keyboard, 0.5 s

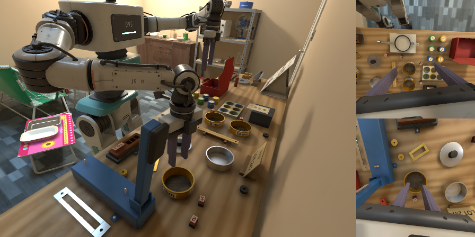R 22 396 408, -1 100 1, 73 0 68, 42. L 165 231 931, 0 100 0, 38 0 93, 128. Base. Camera 524, 3 52 85, 100 -5 0

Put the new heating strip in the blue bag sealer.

R> d38 w12 e1
